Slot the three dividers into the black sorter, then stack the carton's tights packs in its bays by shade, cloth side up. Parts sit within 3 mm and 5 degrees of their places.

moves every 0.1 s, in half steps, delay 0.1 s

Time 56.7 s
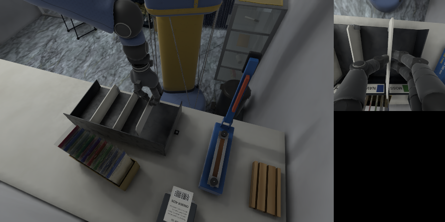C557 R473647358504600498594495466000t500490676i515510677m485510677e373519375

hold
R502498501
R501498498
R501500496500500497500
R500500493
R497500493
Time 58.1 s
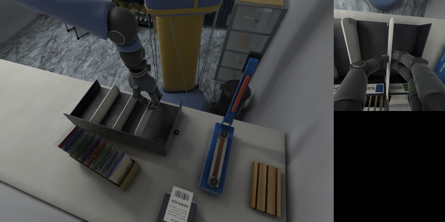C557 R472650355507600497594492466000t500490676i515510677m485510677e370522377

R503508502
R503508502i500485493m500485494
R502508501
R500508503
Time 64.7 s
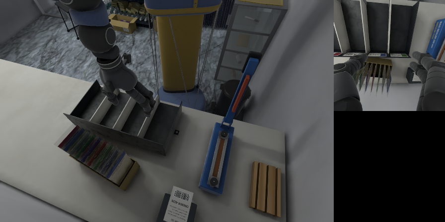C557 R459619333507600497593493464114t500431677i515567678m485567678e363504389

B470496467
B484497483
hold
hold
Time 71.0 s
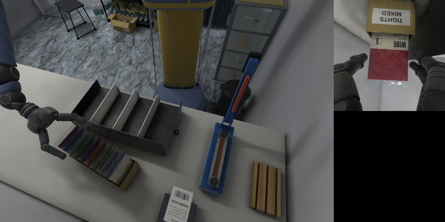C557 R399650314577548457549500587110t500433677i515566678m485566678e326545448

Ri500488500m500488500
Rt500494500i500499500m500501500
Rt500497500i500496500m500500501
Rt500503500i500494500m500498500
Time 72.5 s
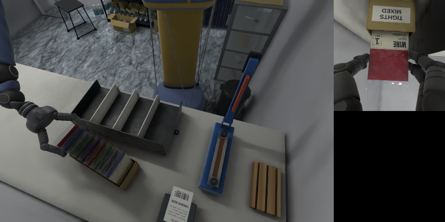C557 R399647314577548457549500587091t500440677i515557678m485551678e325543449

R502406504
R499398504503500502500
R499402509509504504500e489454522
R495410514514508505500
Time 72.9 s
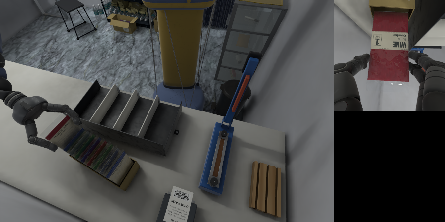C557 R399631314576548457549499587091t500440677i515557678m485550678e323537454

R492424519520512507500
R487436525526514509500e493456520
R489442526529516511500
R487448528532518513500
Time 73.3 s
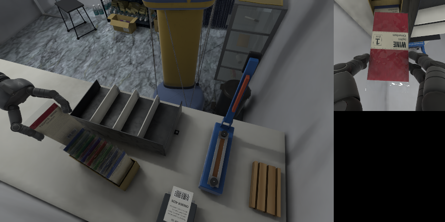C557 R396614318570559458558489581091t500440677i515557678m485550678e320525461

R492458529532518513500
R495468528532518513500
R497480528532518513500
R502488528532520513500
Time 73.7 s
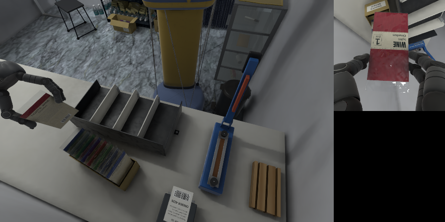C557 R394607324559573464570477568091t500440677i515557678m485550678e321519462

R507500527531520515500
R513508527531520515500
R515518528532520513500e523472455
R517524527532520513500
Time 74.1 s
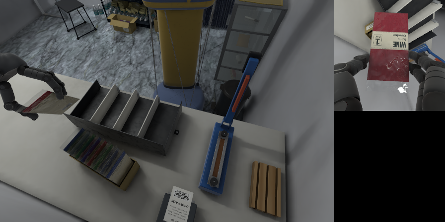C557 R394608329548583472580471553091t500440677i515557678m485550678e323515458

R517526527532522513500
R519526528529522514500
R517526527529520514500
R517528527531520512500
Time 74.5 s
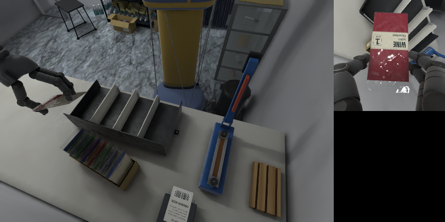C557 R398614336537592486590469530091t500440677i515557678m485549678e329510446

R517530524531520512500
R519534526532520513500
R518536523531520515500e545492431
R518540523529520514500e547496431
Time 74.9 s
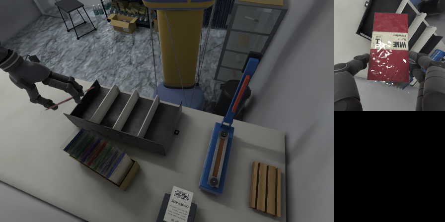C557 R401622341528596503595472510091t500440677i515557678m485549678e336508434

R518542523529520514500
R518544523531520512500
R519546521529520514500
R518548523529520514500
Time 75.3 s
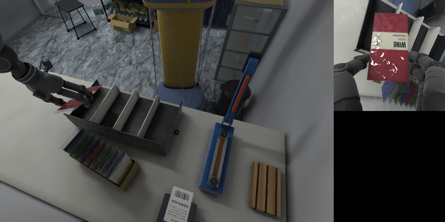C557 R404631345521596520598480490091t500440677i515557678m485549678e345510420

R518548523531520515500
R518548523532520513500e559528432
R517542517526518511500e560518437
R514534515522514511500e561504443
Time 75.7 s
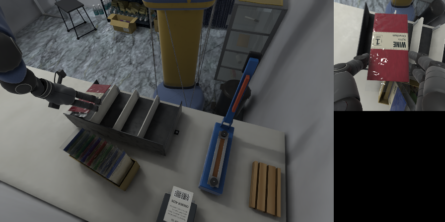C557 R407642350517591538596493472091t500440677i515557678m485549678e356514407

R509522514517510507500e544504460
R507512510509506504500e529510474
hold
R502500504
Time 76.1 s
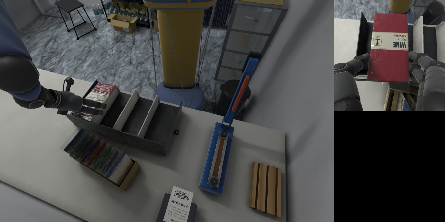C557 R409647352516587546594501466090t500440677i515557678m485549678e362515402

R500498503500500500500
hold
hold
R504500501
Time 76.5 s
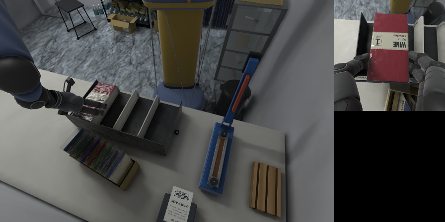C557 R408647352516587546594501466090t500440677i515557678m485549678e362515402

R503506502
R502516501499502502500
R502524501
R502526501499502502500
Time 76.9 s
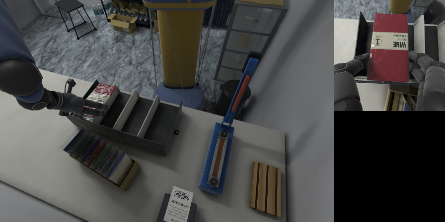C557 R408650352516587546594501465090t500440677i515557678m485549678e362517401

R503522502
R503514502499500502500
R503506502t500509500i500490500m500499500
Rt500503500i500497500
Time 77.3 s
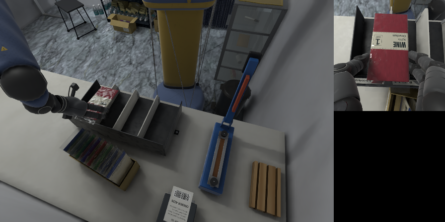C557 R408655352515588546594502465090t500440677i515557678m485549678e362520401

Rt500499500i500501500m500501500
Rt500498500i500502500m500502500
Rt500497500i500503500m500504500
Rt500496500i500504500m500505500
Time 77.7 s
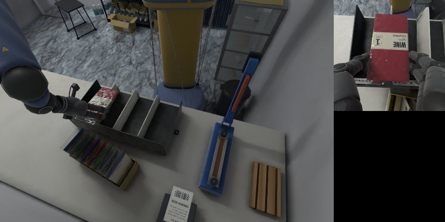C557 R408655352515588545594502465094t500438677i515559678m485550678e362520401

Rt500490500i500510500m500517500
Rt500493500i500507500
Rt500496500
hold
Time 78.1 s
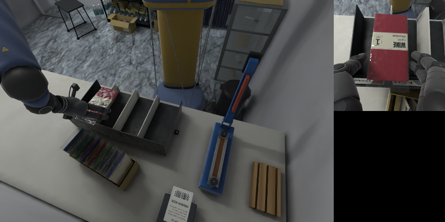C557 R408655352515588545594502465113t500430677i515567678m485565678e362520401

Rt500501500
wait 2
R502492504
R504482508
R506466512
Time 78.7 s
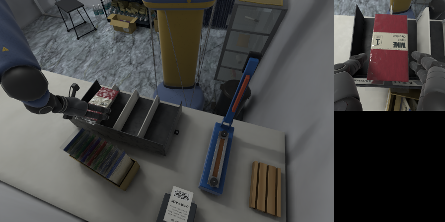C557 R409654352515588545594502465114t500431677i515567678m485567678e362519401

R507458517497500500500
R510462524490500503500
R511474530483500507500e463480538
R513488534474498509500e452482549
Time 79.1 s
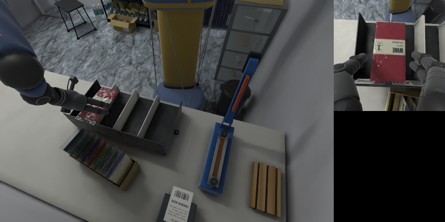C557 R410647356514590541594502465114t500431677i515567678m485567678e355514408

R516500536469498509500e449492554
R518504537466498510500e446498558
R518504537465500512500e450500555
R516504536465500512500
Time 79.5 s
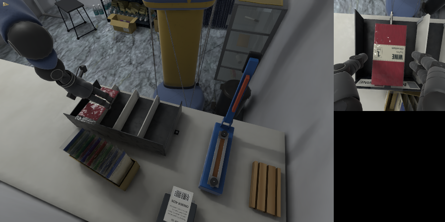C557 R412648362506598520594502466114t500431677i515567678m485567678e345512419

R518506537466500510500e458524548
R518506540467498508500e459540547
R517508542471498509500e465536539
R517508544481500506500e481524523
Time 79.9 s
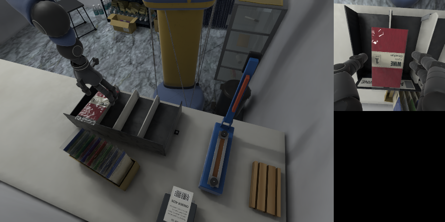C557 R415649368498600499594501466114t500431677i515567678m485567678e339516426

R519510546489500502500e488518516
R517510544
R514510539
R511508530
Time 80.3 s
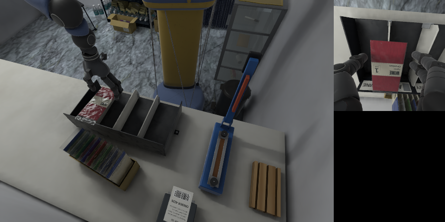C557 R418652377496599489594500466114t500431677i515567678m485567678e337519430

R507504517
R504498508
hold
hold
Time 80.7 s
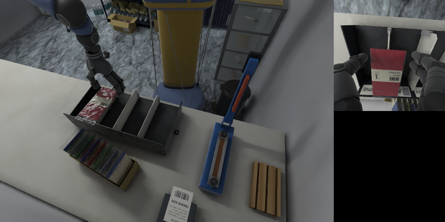C557 R419653381496599489594500466114t500431677i515567678m485567678e336520430

R503498502499500502500
hold
hold
R500504503
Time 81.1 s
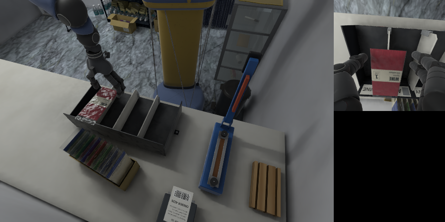C557 R419653381495599489594501466114t500431677i515567678m485567678e336520430

R498508503500502500500
R498510503
R499508502501502498500
hold
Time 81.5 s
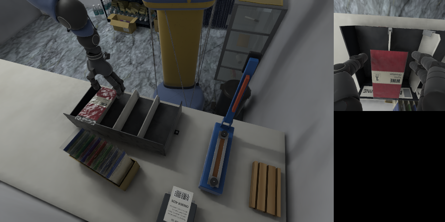C557 R419656381496599489594500465114t500431677i515567678m485567678e336522430

hold
hold
Rt500508500i500492500m500491500
Rt500512500i500488500m500488500
Ri500488500m500488500
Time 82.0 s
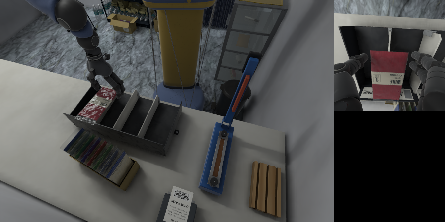C557 R419656381496599489594500465102t500437677i515561678m485561678e336522430

Rt500507500i500489500m500489500
Rt500496500i500499500m500499500
Rt500501500i500497500m500497500
Rt500506500i500496500m500495500
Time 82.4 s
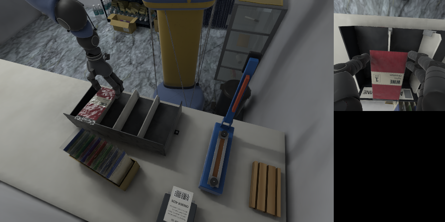C557 R419656381496599489594500465098t500437677i515557678m485557678e336522430

Rt500509500i500495500
Rt500512500i500491500m500491500
Ri500490500m500490500
hold
hold
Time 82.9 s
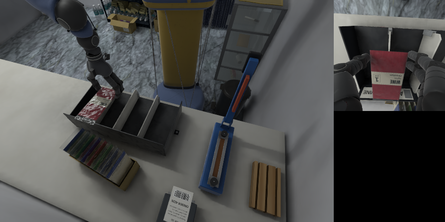C557 R419656381496599489594500465095t500439677i515556678m485556678e336522430

R503494502t500512500
R505492504
R504486505
R501480508
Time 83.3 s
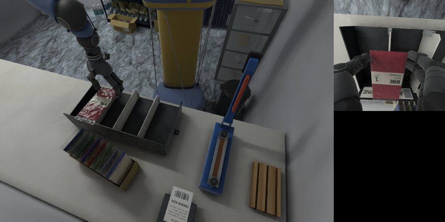C557 R419655381496599489594500465095t500438677i515556678m485556678e336522431

R500476517502500501500
R495476528e486488522
R484482550506498499500e475492541
R475488573508498499500e459502564
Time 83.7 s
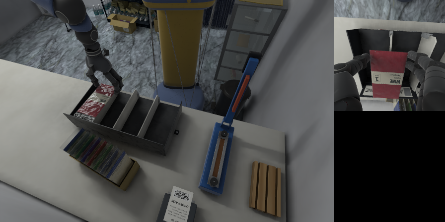C557 R418651385496599490594501465095t500438677i515556678m485556678e333519435

R473496586510498497500e457514573
R476500589508498499500e459514571
R490506579506498499500e473516552
R505512565e482514532
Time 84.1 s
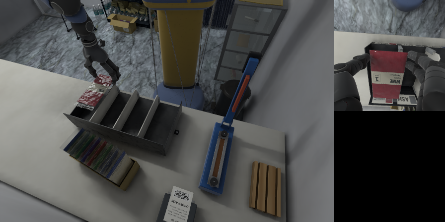C557 R412651403498600496594501467095t500438677i515556678m485556678e326521448

R513530547503500500500e491524513
R510546527e496542502
R505564511
R498574499
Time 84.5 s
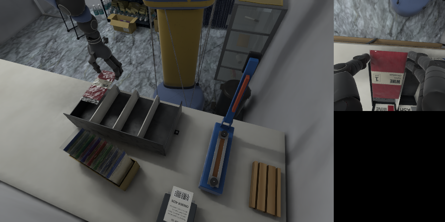C557 R414659411498600497594501467095t500438677i515556678m485556678e326529447

R497564493e500548500
R499548494e495548511
R501530498e492542519
R503516500e492532519
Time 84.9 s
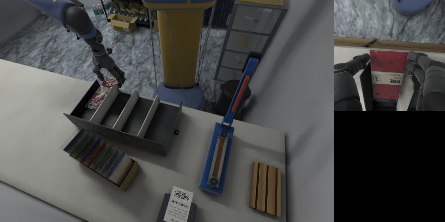C557 R413671409498600498594501467095t500438677i515556678m485556678e326536446

hold
hold
hold
hold
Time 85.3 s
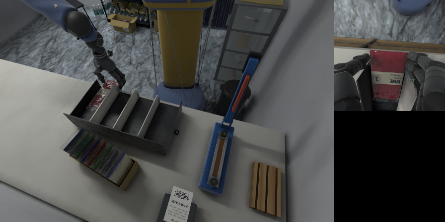C557 R413674409498600497594501467095t500438677i515556678m485556678e326540448

hold
R502502501
R503504500
R503506500502500501500
R503504500t500509500i500494500m500493500
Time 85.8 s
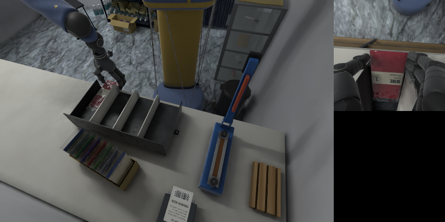C557 R413674409498600497594501467095t500438677i515556678m485556678e326540447

R503502500t500503500i500498500m500498500
Rt500499500i500501500m500501500
R502498501t500498500i500502500m500502500
Rt500497500i500503500m500503500
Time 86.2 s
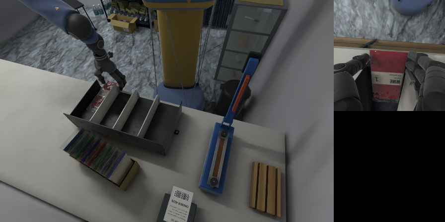C557 R413675409498600498594501467098t500437676i515557678m485557678e327541446

Rt500496500i500504500m500504500
Rt500492500i500510500m500510500
Rt500495500
Rt500498500i500506500
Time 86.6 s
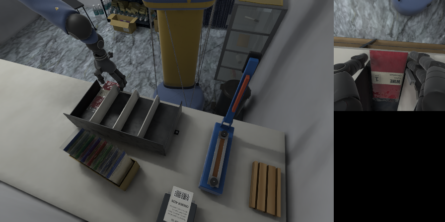C557 R413676409498600498594501467110t500431677i515564678m485563678e326541446

hold
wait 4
R505496511
R508494523
R516490543501500498500
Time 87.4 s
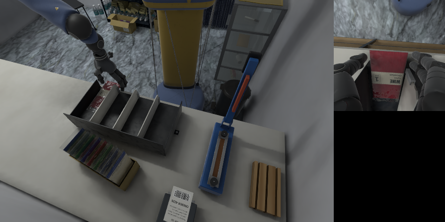C557 R413675409498600498594501467114t500431677i515567678m485567678e326541446

R521488560
R511486570503502500500e481500533
R493488571e474498553
R456490557e460492594
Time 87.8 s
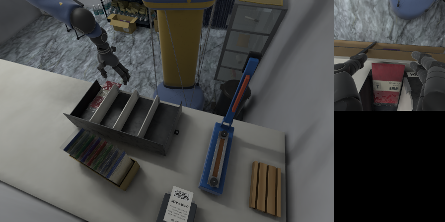C557 R416674420499600499594501467114t500431677i515567678m485568678e325542450

R426496541e451492627
R428498517e461490610
R449498495
R472498470
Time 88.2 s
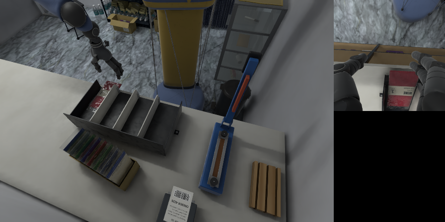C557 R403673429499600499594501466114t500431677i515567678m485568678e317540472

R482496453
R485496442
R482498443500500500500
R481498444
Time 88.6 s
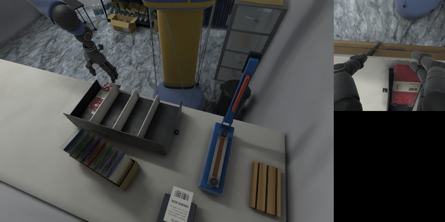C557 R399673420499600500594501466114t500431677i515567678m485568678e317539470

R483496448e504490484
R488496462
R494498474
R498498489
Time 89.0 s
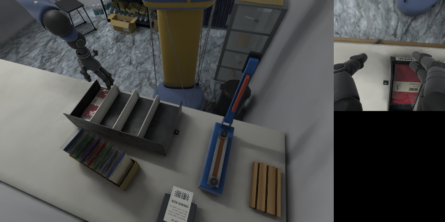C557 R394673410499600500594501466114t500431677i515567678m485568678e318538466

hold
R502496501
hold
hold
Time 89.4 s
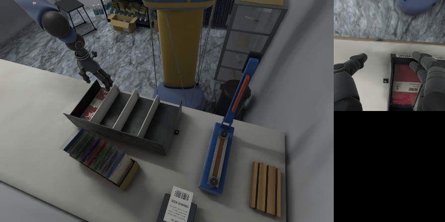C557 R394673408499600500594501466114t500431677i515567678m485568678e319538465

R503492502
R504486505
R505474511
R506462512
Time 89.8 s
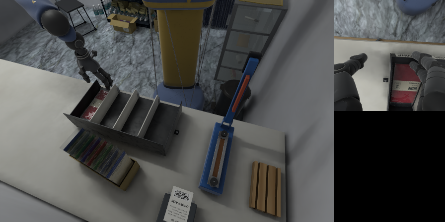C557 R394671408499600500594501466114t500431677i515567678m485568678e319537466

R506454509498496499500
R506450499496494499500
R504446484491488496500
R506446465485482494500
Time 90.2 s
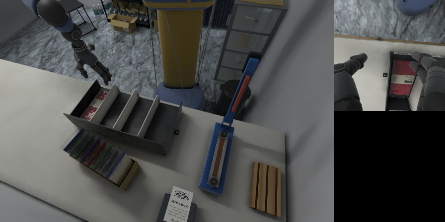C557 R395661408501600496596498471114t500431677i515567678m485568678e317535473

R503448451480476490500
R503448441477474491500
R502450435475472490500
R502452432474470489500
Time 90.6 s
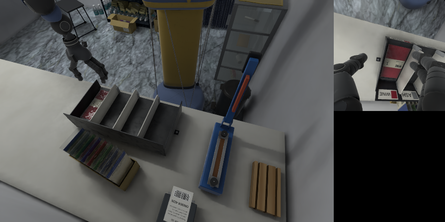C557 R395652398508598484599490487114t500431677i515567678m485568678e315534480

R500456428474470489500e493498551
R501460427474472489500e492498539
R502464422474472489500e495500531
R501468420474472489500
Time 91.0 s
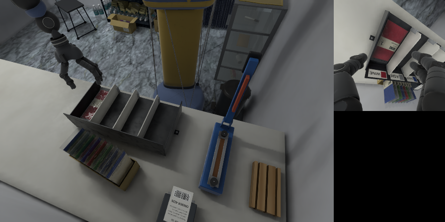C557 R395643382520593470598482511114t500431677i515567678m485568678e314533488

R502470415474472489500
R500474414473470490500
R501478412471470489500
R501480412472472487500
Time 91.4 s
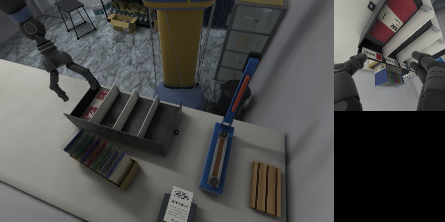C557 R395637361536583458590480538114t500431677i515567678m485568678e314534488

R502482415474472489500e503500472
R501488417473472490500e508500464
R503496416473472490500
R506506420474472489500
